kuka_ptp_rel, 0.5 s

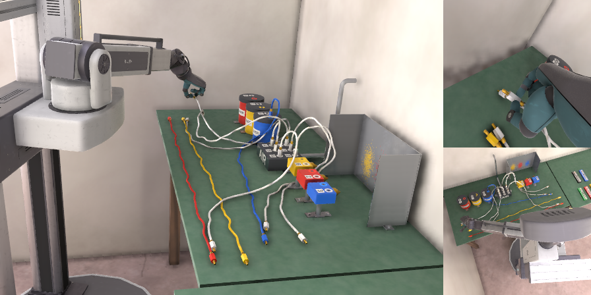R joints -77 80 146 -25 -45 58, 258 716 897, -7 19 -98, 82 58 5, 0, tips 19 36 105, 20 57 103, 7 33 72, -8 29 66, -17 31 58. Torso joints 696. Base. Camera 611 -1306 1518, -10 92 -38, 99 13 5

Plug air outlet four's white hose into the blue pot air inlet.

PTP_REL {A1 3.86, A2 2.78, A3 -27.1, A4 -22.21, A5 6.97, A6 -11.71}
SET_thumb({thumb_x 0.4, thumb_y 8.0, thumb_z -5.8})
SET_index({index_x 1.2, index_y -5.5, index_z -4.4})
SET_middle({middle_x 0.0, middle_y -0.2, middle_z -2.1})
SET_ring({ring_x 0.1, ring_y 0.0, ring_z -1.5})
